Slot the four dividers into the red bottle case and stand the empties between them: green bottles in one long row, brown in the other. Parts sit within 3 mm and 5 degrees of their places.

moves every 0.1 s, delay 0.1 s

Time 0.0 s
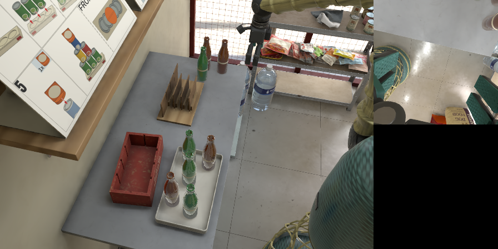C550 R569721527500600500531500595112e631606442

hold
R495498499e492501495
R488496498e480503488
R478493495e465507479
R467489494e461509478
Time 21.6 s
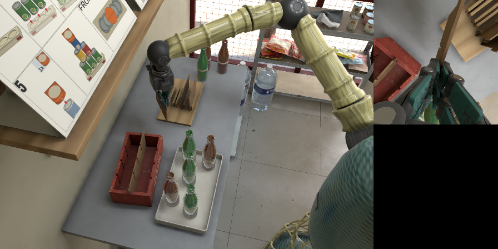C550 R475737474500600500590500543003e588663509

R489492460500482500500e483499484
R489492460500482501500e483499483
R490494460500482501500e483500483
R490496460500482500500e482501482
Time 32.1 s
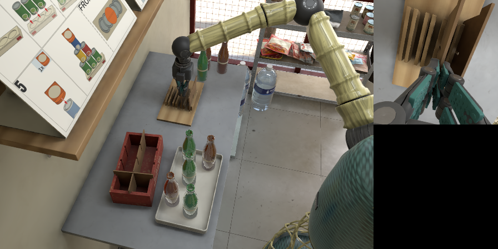C550 R496758517500600500597500474003e612669528

R494466485500492500500e498489492
R490476475500486500500e491492490
R488486469501484499500e486495490
R488491467500483499500
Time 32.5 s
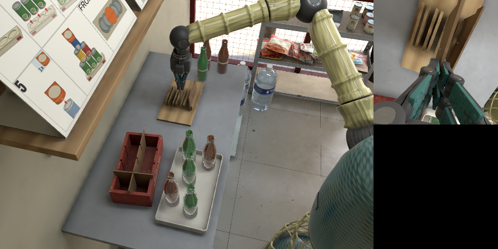C550 R492745509500600500599500489003e609665524

R488492467500482500500
R487492467500482501500
R487492466500482500500e484499490
R487492466500482500500e483501490
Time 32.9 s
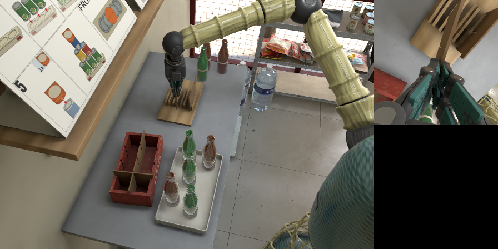C550 R487741494500600500599500516003e601663519

R487493467499483500500e484499489
R488493467499483500500e484499488
R488492467500482500500e483499488
R488493467500482500500e483499487
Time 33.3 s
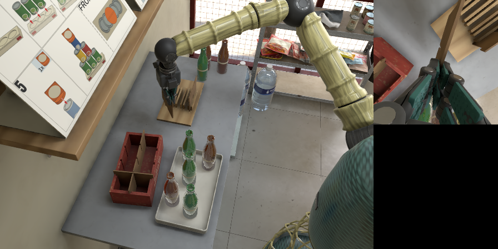C550 R481738480500600500591500542003e593663514

R487493467500482501500e483499486
R487493467500483501500e483500486
R488493467500483500500e482500485
R488494466500482500500e482501485
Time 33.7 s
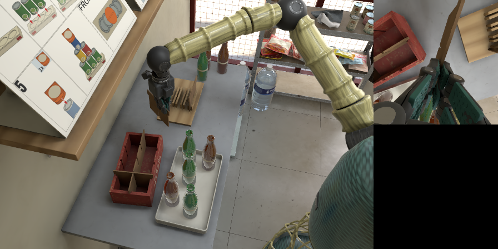C550 R475735465500600500576500565003e585662507

R488495466500482500500e482502485
R487496467500482500500e481503484
R487498467499482500500e481504484
R487500467499483500500e482504483
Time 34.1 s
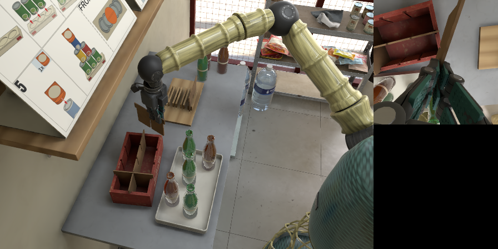C550 R469733451501600500555499584003e577664500

R488501467500483501500e481505483
R488502467500482501500e481506483
R488502467500482501500e481506482
R488504469500484500500e482507482
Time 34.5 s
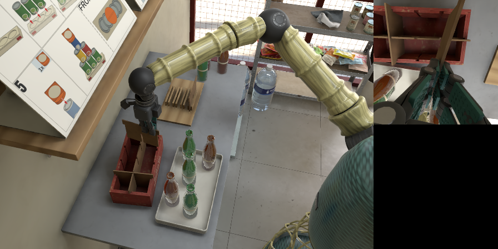C550 R464734436500600500530500595003e568666492

R491504476500487500500
R494503483500491500500
R497501491500496501500
R499500497
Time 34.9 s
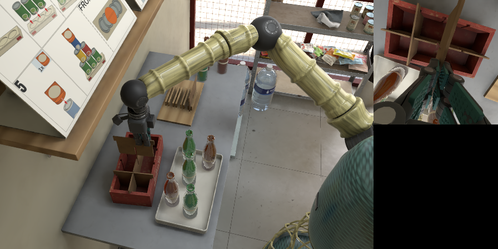C550 R460735427501600500513500599003e563668487

hold
hold
hold
R501508500500499500500
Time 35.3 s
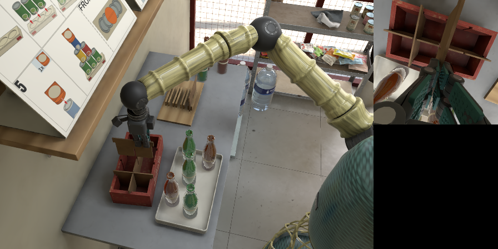C550 R460735427500600500513500599003e563668487

R502516500
R501518500500499499500e496509504
R500515499
R500512499
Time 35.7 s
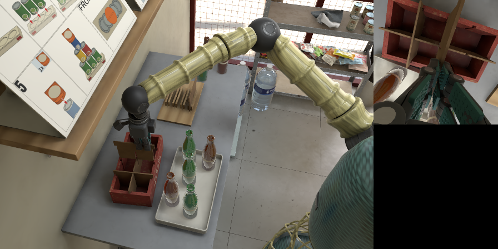C550 R460742427501600500512500599003e562671488

R501511499
R500512500
R500516500
R500524499e497511504
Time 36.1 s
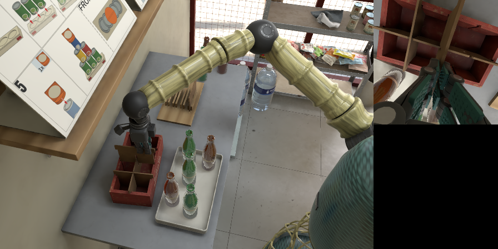C550 R460747427501600500512500599003e561672489

R500531499e495515505
R500531500e495514504
R500525500e496510502
R501516499e498506502
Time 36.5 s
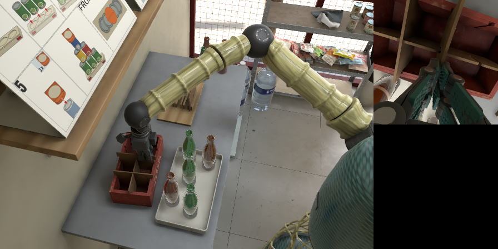C550 R460760427501600500512500599003e559678490

R501510499
R500505500
hold
hold
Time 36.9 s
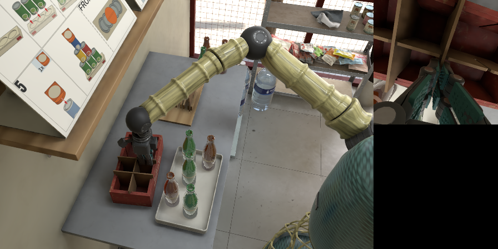C550 R460763427501600500512500599003e558679490

R500500500500500500516
R500499500
hold
hold
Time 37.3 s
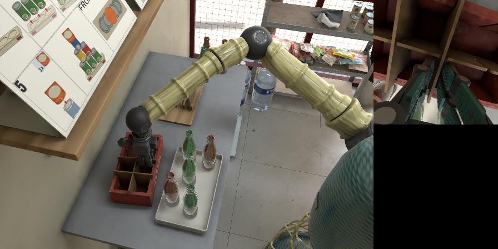C550 R460763427501600500512500599022e559679490

hold
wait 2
R500489500
R501479502500501500500
R505475508500505500500e510489505
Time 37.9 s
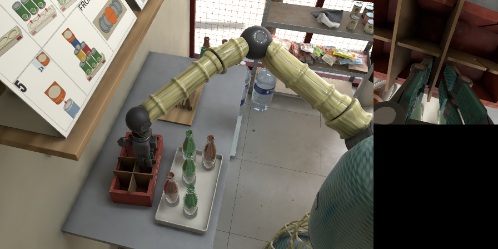C550 R460760427501600500512500599022e560676490

R509477517500510500500e515489511
R512485526500514500500e519489517
R515494531500517500500e520492520
R516498532500518500500e521493521
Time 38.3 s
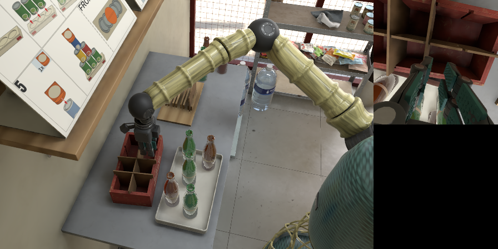C550 R465752436500600500529500596022e568672497

R516500532500519499500e521494520
R516499533500519499500e522494519
R516500533500518500500e522494518
R516500533500518500500e522495518
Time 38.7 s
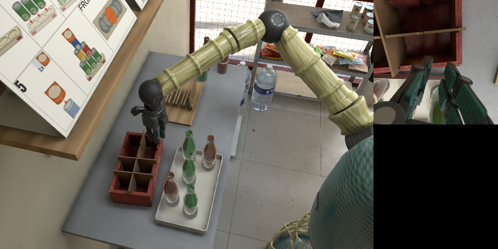C550 R472752450500600500555500584022e578669506

R516499532501518500503e522495517
R516500532501518499500e522496516
R516499533500518499500e522497516
R516500532500518500500e523496515
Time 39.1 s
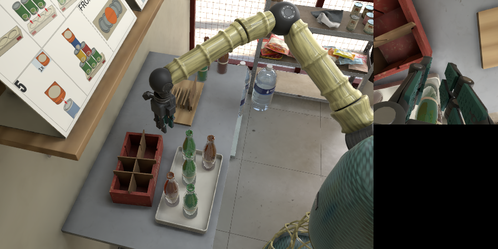C550 R479752465500600500576500565025e588668513

R516500533500519500500e523496514
R516499532500519499500e522498514
R516499532500518499500e522498514
R516500533501518500500e522498513
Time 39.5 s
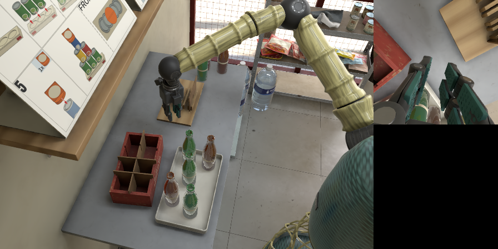C550 R487752479500600499591500541025e598666520

R516500532501518500500e522499512
R516500532500518500500e522499511
R516500532500518499500e522500511
R516499532501518499500e521500511
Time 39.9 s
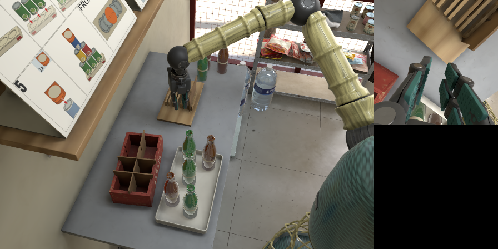C550 R494752494500600499599500514025e608666525

R516501533501518500500e521500510
R516501532500518500500e521501510
R516501530500518500500e519502509
R512501524500514500500e515501506
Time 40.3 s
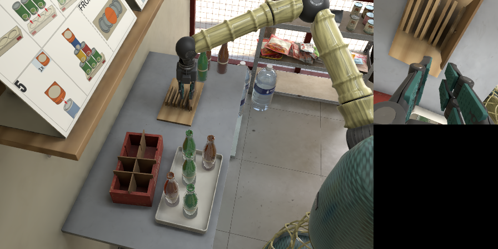C550 R501753508500600500599500486025e617667530

R508501516501509499500e509501504
R504500508501505499500e504501502
Re501499500
hold
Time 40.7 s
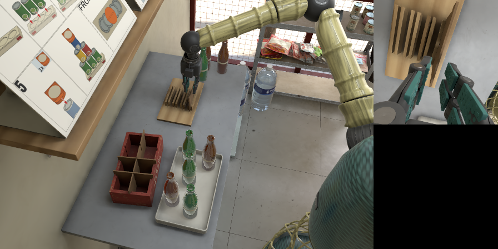C550 R504753515500600500596500474025e620667531

hold
R500508499
R500516500
R500519500
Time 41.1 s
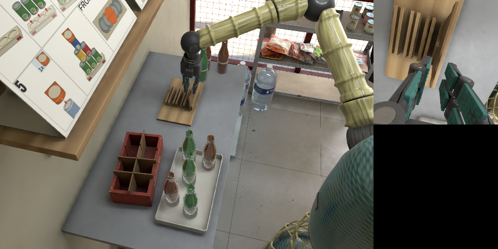C550 R504756515500600500597500474025e619668531

R500518500
R500513499e498507503
R500508499500500500475
R500504500
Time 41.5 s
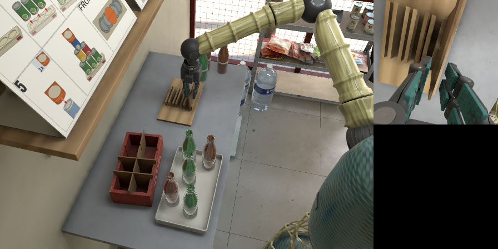C550 R504763515500600500597500474025e618670532

R500503500
hold
hold
R500491499
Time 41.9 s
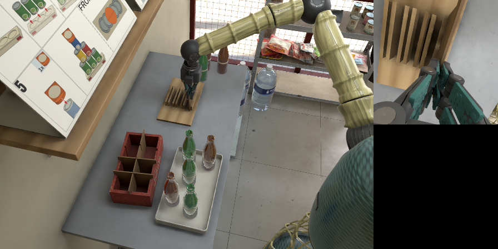C550 R504763515500600500597500474003e618670532

R500479499
R499464496500498500500e506489496
R496458492500495500500e504488495
R491466484500490500500e495490492
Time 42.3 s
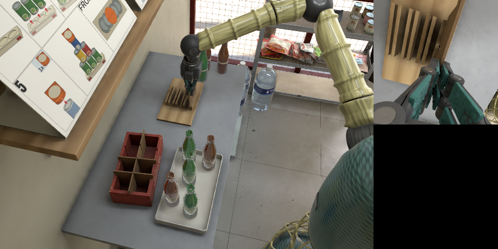C550 R504752514500600500597500476003e619666530

R486478477501484500500e487493490
R484488472501482500500e483496490
R484492471500481500500
R484493471499481500500
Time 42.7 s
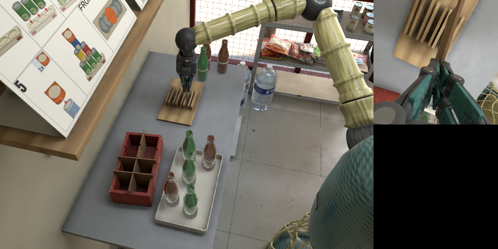C550 R498744504500600500600500500003e613664526

R484493472499481500500
R484493472500481500500e481500491
R484493472500482501500e482501491
R484493471500482501500e481500489
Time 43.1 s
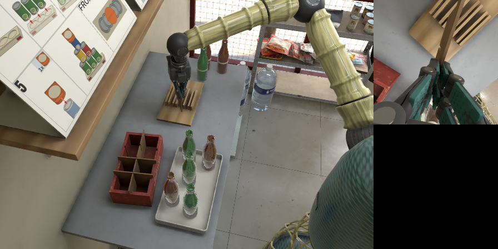C550 R491741492501600500596500529003e604663521

R485493471500481500500e481500489
R485493472500481500500e480500488
R484493472500481500500e481501488
R484494472500482501500e480501487
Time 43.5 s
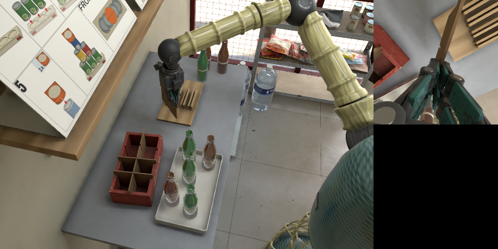C550 R483738479500600500584500555003e595663516

R484493472500482501500e481501487
R484493472500481500500e481502486
R484494471500481500500e480502485
R484495472500482500500e481502486
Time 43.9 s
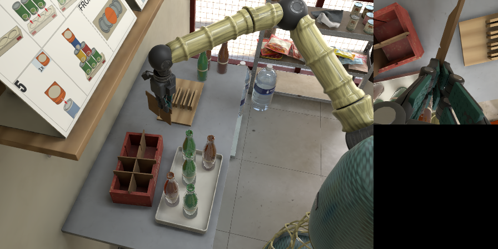C550 R476735467500600500564500576003e586664509

R485495472500481500500e480503485
R484498472500481501500e481504485
R484500472500481501500e480505484
R484502472500481500500e479507484
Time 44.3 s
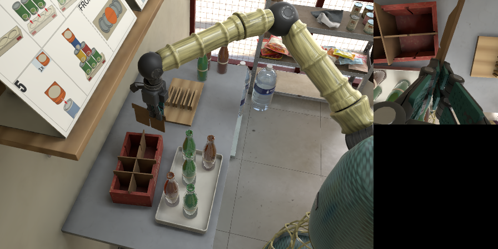C550 R469733455500600500540500592003e577666502

R485504473500482500500e480508485
R487504477499486501500
R491503483499490501500
R496500491500494501500
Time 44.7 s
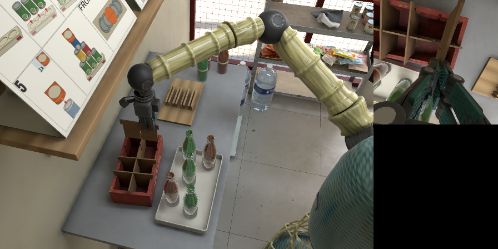C550 R463735444500600500516500599003e570668497

hold
R500500500500500500500
hold
R500502500
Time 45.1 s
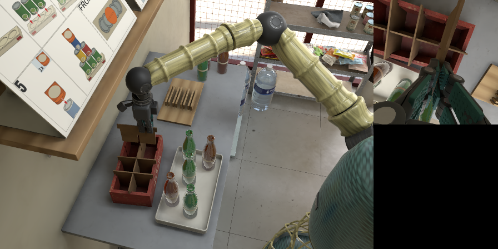C550 R462735443500600500513500599003e569668496

R501508499
R501515499501500499500
R501517500
R500515500e498508504
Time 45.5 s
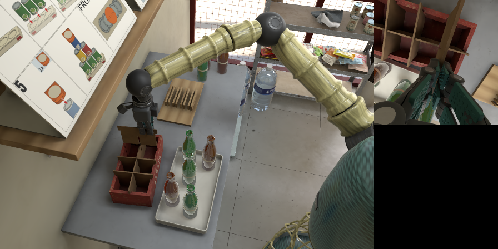C550 R462740442501600501513499599003e568670496

R501511500
R500510500
R500512499
R500517499
